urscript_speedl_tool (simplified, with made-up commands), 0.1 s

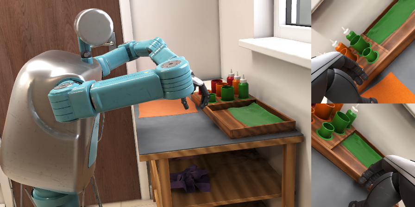R 110 362 1193, 0 100 0, 100 0 7, 40, tips 15 20 124, 21 74 125, 4 74 125. L 94 361 1401, 0 100 0, -100 0 -7, 40, tips 15 -19 124, 21 -74 125, 4 -74 125. Base. Camera 442, -2 28 96, 100 9 0

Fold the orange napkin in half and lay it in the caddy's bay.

right: speedl(in_tool([0.168, -0.027, 0.048, 0.00, 0.00, 0.00]), a=5)
right: rq_move(149)
right: set_thumb([0.000, 0.000, 0.000])
right: set_index([0.000, 0.000, 0.000])
right: set_middle([0.000, 0.000, 0.000])
left: speedl(in_tool([-0.168, 0.026, 0.046, 0.00, 0.00, 0.00]), a=5)
left: rq_move(148)
left: set_thumb([0.000, 0.000, 0.000])
left: set_index([0.000, 0.000, 0.000])
left: set_middle([0.000, 0.000, 0.000])
set_base([0.000, 0.000, 0.00])
